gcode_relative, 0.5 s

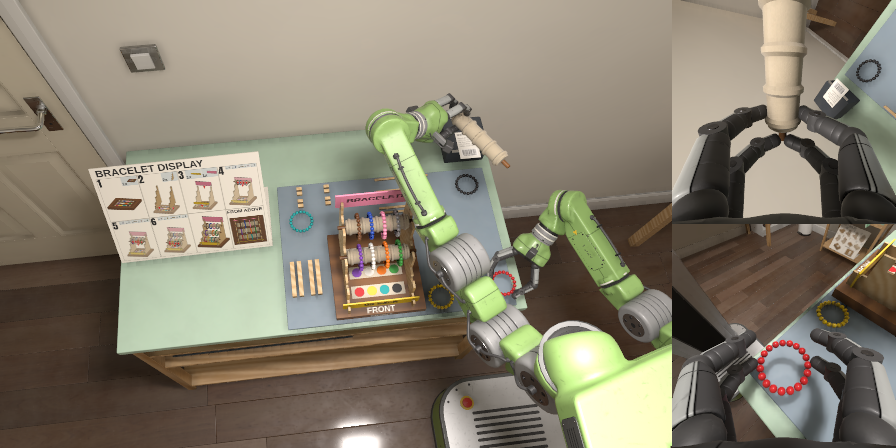R 368 122 83, -50 57 -65, 71 70 6, 60, tips 19 -38 146, 18 38 146, -18 40 147, -18 -41 147. L 697 246 379, 43 -75 -50, -25 44 -86, 29, tips 19 21 147, 18 -24 146, -18 -11 144, -18 8 143. Base. Camera -45 622 1474, 41 -6 -91, -12 -99 1

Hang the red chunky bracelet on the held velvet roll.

T1 G91 G1 X39.9 Y9.0 Z108.5 A13.1 B-29.5 C-0.6 S60.3
T1 M100 (middle) 0.0 -2.3 -0.6
T1 M100 (ring) 0.0 2.2 -0.7
T2 G91 G1 X0.0 Y0.0 Z0.0 A0.0 B0.0 C0.0 S14.1
T2 M100 (thumb) 0.1 1.1 0.0
T2 M100 (ring) 0.0 0.9 0.2
